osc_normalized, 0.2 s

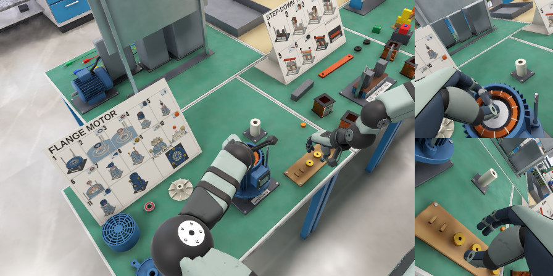R 453 -287 81, 0 0 -100, 99 -13 0, 36, tips 12 15 104, 20 64 105, 5 64 105, -8 34 55. L 563 -80 183, -5 -47 -88, -99 11 0, 5, tips 13 -28 104, 13 -52 106, 6 -38 53, -9 -36 47. Base. Camera 179 297 902, 53 -35 -77, -64 -76 -10

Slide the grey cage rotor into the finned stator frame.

[0.003, 0.000, -0.002, 0.000, 0.000, 0.000, 0.10, 0.000, 0.000, 0.000, 0.000, 0.000, 0.000, 0.000, 0.000, 0.000, 0.000, 0.000, 0.000, 0.001, 0.001, 0.007, 0.000, 0.000, 0.000, 0.77, 0.007, 0.030, 0.004, -0.001, -0.031, 0.001, 0.000, 0.000, 0.000, 0.000, 0.000, 0.000, 0.000, 0.000, 0.000]
